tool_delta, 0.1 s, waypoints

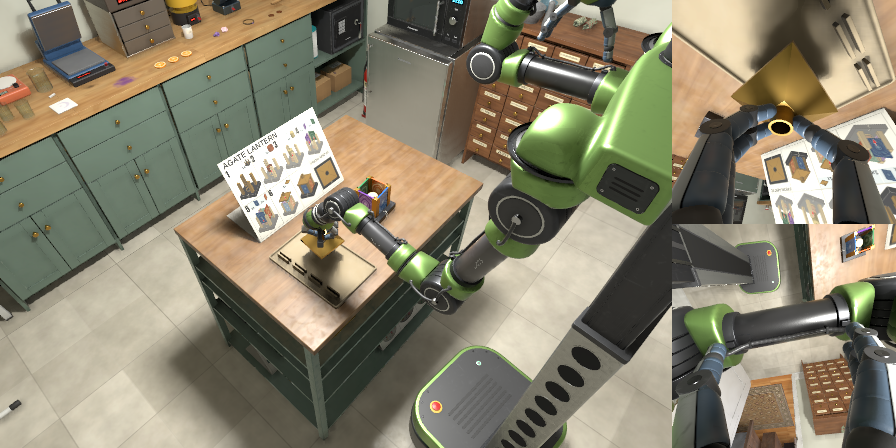R 511 473 948, 0 100 0, -66 0 76, 126, tips 0 -75 146, 12 74 147, -12 74 147. L -74 1049 912, 2 93 36, -100 2 2, 16, tips 0 16 144, 12 -16 146, -12 -18 146. Base. Camera 2025, -2 74 67, 100 3 0

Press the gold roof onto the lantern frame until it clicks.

R499500500500500500500 L432457471496496497485t500475488i500520491m500522491 B500499500
